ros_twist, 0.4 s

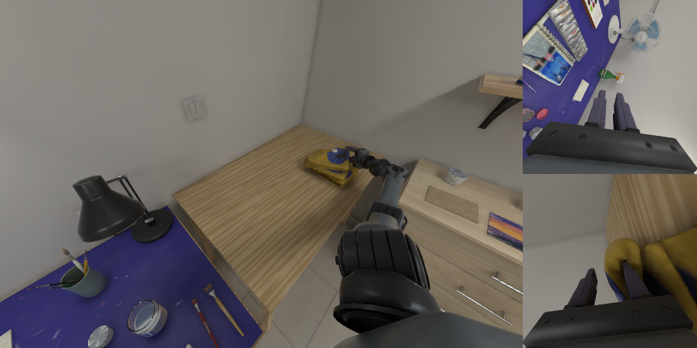R -25 -999 122, 55 -80 -25, -14 20 -97, 48. L 543 321 306, 89 20 -41, 40 9 91, 18. Base. Head -72 42. Camera 186 -79 689, 23 -71 -67, -95 -31 0

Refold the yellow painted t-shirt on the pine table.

right_twist: {linear: {x: 0.000, y: 0.000, z: 0.000}, angular: {x: 0.00, y: 0.00, z: 0.00}}
right_gripper: {position: 0.036}
left_twist: {linear: {x: 0.000, y: 0.000, z: 0.000}, angular: {x: 0.00, y: 0.00, z: 0.00}}
left_gripper: {position: 0.018}
cmd_vel: {linear: {x: 0.000, y: 0.000}, angular: {z: 0.000}}
head: {pan: 0.00, tilt: 0.00}
